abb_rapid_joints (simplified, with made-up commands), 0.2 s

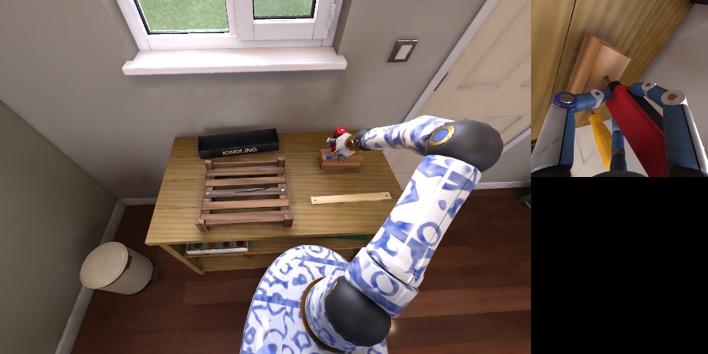R joints 31 50 30 97 -52 5 21, 696 -46 135, 60 14 -79, 77 17 62, 37, tips 0 -21 143, 27 11 145, -27 11 146. Torso joints 577. Base. Camera 11 163 810, 57 10 -82, 17 -99 0
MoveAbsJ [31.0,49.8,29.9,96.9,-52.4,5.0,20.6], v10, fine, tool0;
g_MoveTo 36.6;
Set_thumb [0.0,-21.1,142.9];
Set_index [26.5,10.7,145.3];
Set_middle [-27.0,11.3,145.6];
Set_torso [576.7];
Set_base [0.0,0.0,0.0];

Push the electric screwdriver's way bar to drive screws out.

MoveAbsJ [31.6,50.2,30.6,96.7,-52.6,5.3,20.1], v20, fine, tool0;
g_MoveTo 38.6;
Set_thumb [0.0,-21.8,142.8];
Set_index [27.0,10.9,145.2];
Set_middle [-27.5,11.5,145.4];
Set_base [-0.2,0.1,0.0];
